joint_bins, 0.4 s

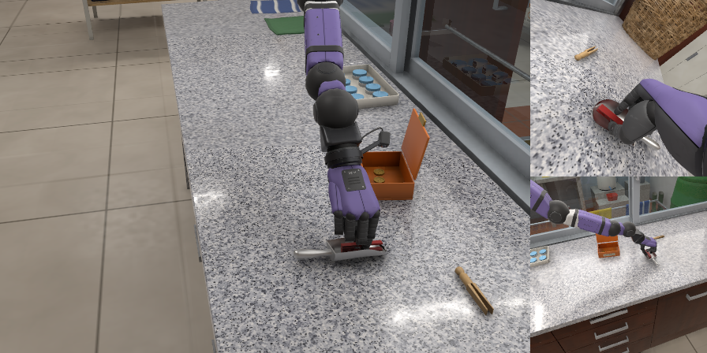R joints 13 36 38 -10 -33 -4, 670 -96 944, 8 0 -100, 100 -1 8, 3, tips 15 32 122, 16 62 122, 7 36 87, -9 31 78, -18 32 70. Torso joints 502. Base. Camera 1412 -404 1564, -84 16 -52, 20 98 -2

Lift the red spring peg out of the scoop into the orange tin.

128 129 127 128 129 128 5 128 130 127 127 130 128 128 127 125 128 128 125 129 127 125 128 128 128 128
